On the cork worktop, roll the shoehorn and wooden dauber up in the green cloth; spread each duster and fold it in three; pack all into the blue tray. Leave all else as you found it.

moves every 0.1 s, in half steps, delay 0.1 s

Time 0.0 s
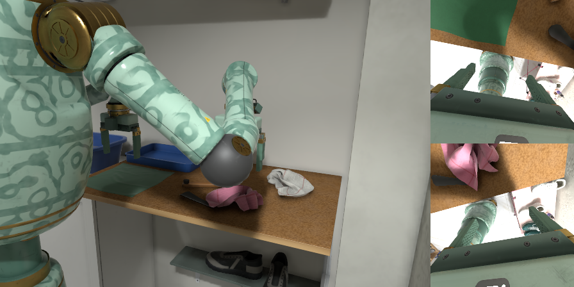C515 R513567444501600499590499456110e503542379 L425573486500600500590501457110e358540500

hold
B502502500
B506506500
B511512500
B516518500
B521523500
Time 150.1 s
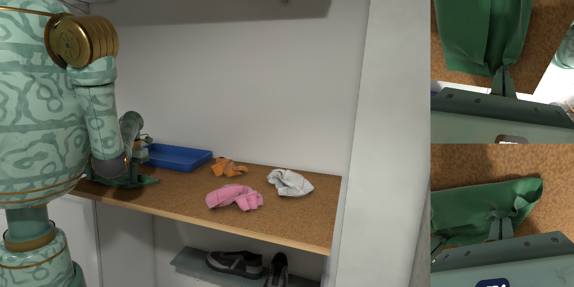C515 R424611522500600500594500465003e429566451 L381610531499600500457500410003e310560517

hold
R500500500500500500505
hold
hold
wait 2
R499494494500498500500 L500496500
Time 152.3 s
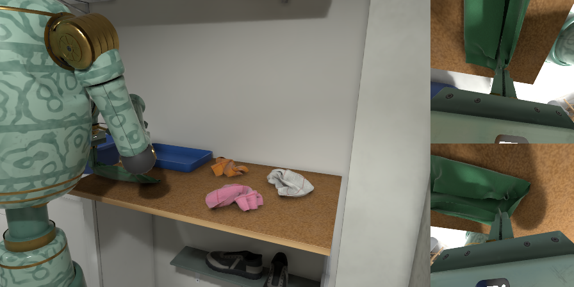C515 R428595517501600500600499501002e447564452 L382599535499600500457500410003e313557522

R511478511500474500500 L508478517
R509482513500476500500 L508480517
R507484511500480500500 L507486513
R507488507500486500500 L505488510
hold
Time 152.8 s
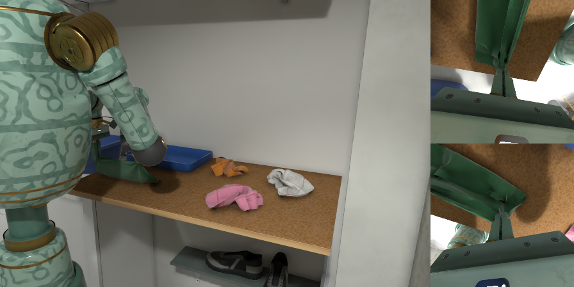C515 R430590521501600500597499523002e454560458 L385594540499600500457500410003e315554527

R500498500500498500500
L500500500
hold
hold
hold
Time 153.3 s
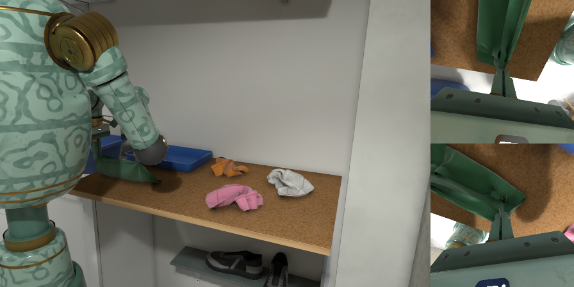C515 R431589521501600500597500524002e455559458 L385593540499600500457500410003e316554527

hold
hold
hold
hold
hold
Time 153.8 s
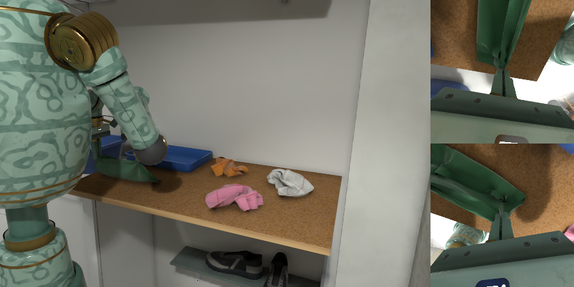C515 R431589521501600500597500524002e454559458 L385593540499600500457500410003e316554527

hold
hold
hold
hold
hold
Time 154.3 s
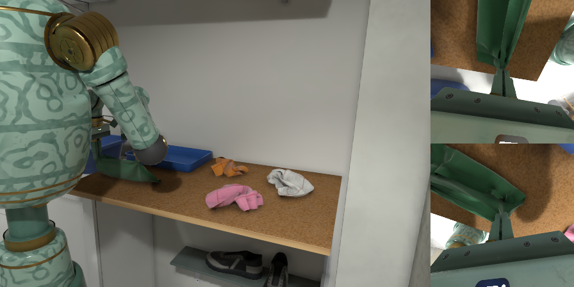C515 R431589521501600500597500524002e454559458 L385593540499600500457500410003e316554527

hold
R505500506498494502500 L503500506498500500500
R507500513496488504500 L505500512494500503500
R510500519494486505500 L510500517490500505500
R512502523492484503500 L510502519490500505500
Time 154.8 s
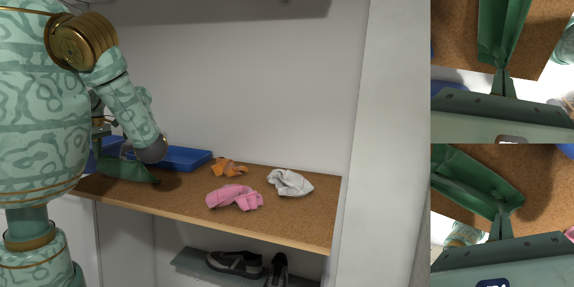C515 R432589523498600498595502530002e455559460 L385594542498600497457496410003e317553528

R514502525492482505500 L512502521490500505500
R514502525493480507500 L510502521488500505500
R514502525493480507500 L512500523488500505500
R512502525492480505500e509476531 L512502523488500505500
R512504525492482505500e505478532 L510504521488500505500
